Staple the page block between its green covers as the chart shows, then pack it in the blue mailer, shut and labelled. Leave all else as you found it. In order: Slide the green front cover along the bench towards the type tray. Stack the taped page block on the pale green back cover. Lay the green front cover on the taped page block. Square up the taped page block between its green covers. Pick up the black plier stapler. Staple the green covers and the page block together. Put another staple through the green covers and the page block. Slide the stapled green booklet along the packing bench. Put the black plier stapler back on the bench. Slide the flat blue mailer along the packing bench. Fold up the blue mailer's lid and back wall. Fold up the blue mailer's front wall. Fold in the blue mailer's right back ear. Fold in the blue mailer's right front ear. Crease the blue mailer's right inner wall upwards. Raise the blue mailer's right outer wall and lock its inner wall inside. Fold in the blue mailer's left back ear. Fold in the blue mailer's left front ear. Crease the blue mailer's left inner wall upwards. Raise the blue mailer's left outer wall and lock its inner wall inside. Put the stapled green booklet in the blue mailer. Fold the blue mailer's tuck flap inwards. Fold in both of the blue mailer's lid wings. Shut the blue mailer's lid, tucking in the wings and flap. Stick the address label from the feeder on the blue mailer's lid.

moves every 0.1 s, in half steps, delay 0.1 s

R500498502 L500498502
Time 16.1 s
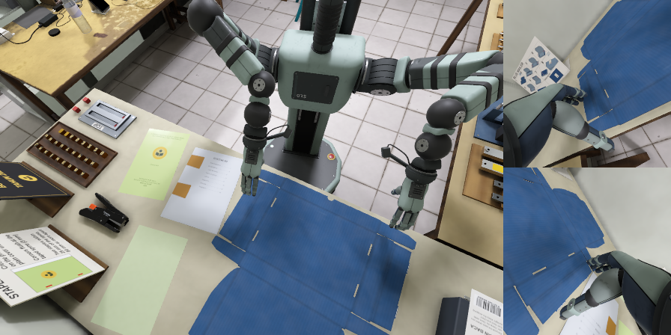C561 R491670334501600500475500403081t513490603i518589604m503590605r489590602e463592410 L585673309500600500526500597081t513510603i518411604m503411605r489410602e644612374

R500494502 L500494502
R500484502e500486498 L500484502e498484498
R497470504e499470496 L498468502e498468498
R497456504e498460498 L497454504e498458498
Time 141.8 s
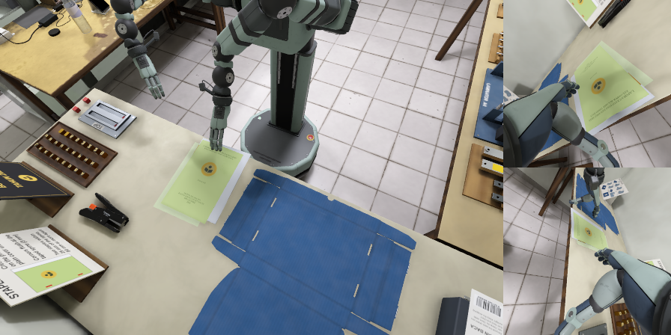C561 R397667435500600500544500410081t513469589i518610590m503611591r490611587e394617521 L458683386500600500523500597081t513531589i518390590m503389591r489389588e510584413

B511498500
B523496500
B534494500
B542492500
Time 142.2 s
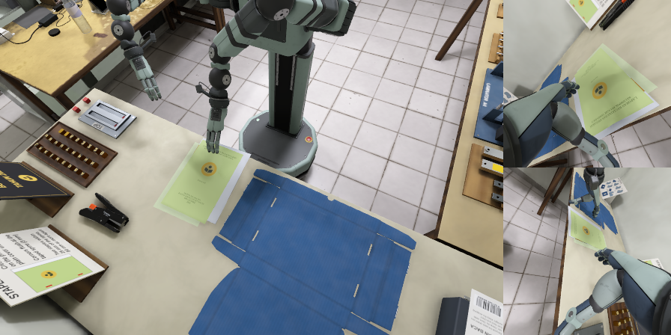C561 R394666430500600499543500410081t513469589i518610590m503611591r490611587e391617517 L455682382500600500523500597081t513531589i518390590m503389591r489389588e506585410

B547492500
B547492500
B544492500
B538493500
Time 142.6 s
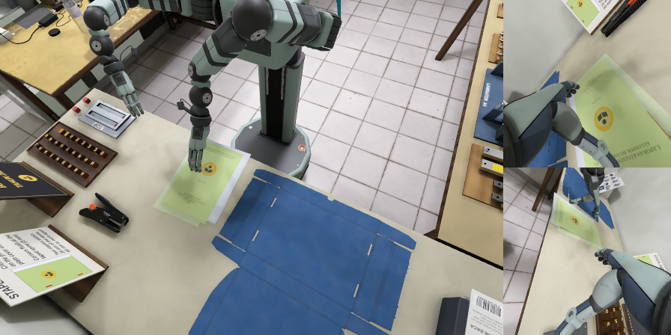C561 R380667413500600500544500410081t513469589i518610590m503611591r490611587e379617501 L441683365500600501523499597081t513531589i518390590m503389591r489389588e494585394

R505494505 B529495500
B518497500
hold
hold
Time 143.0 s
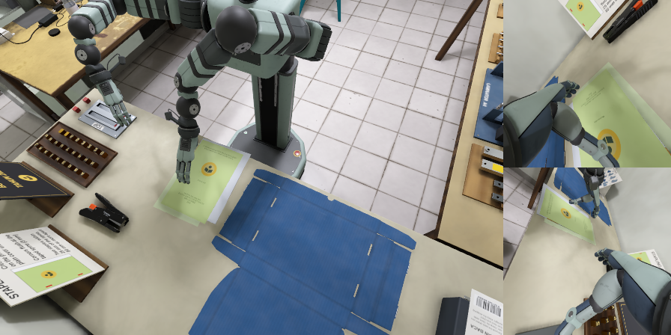C561 R373667405500600500544500410081t513469589i518610590m503611591r490611587e370617492 L434683356500600500523499597081t513531589i518390590m503389591r489389588e486584384

hold
hold
hold
hold
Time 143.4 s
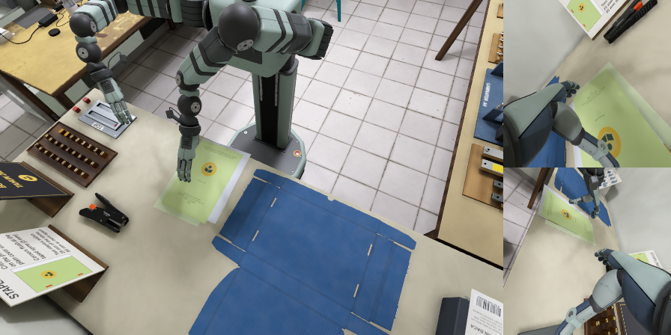C561 R374666406500600500544500410081t513469589i518610590m503611591r490611587e370617491 L435682357500600500523500597081t513531589i518390590m503389591r489389588e486584384

hold
hold
hold
hold
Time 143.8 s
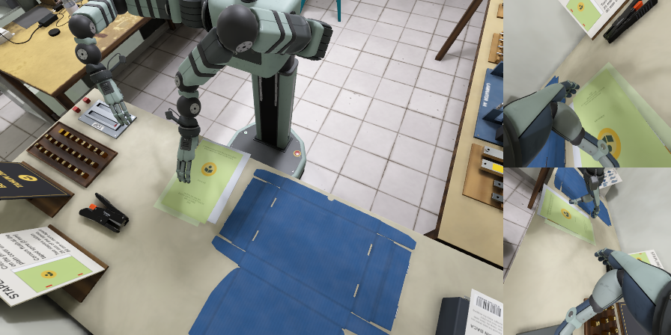C561 R374667405500600500544500410081t513469589i518610590m503611591r490611587e370617491 L435683357500600500523500597081t513531589i518390590m503389591r489389588e486584384

L526524489e510522469
L548550476e519536450
L559560472e519536454
L554556475500502500500
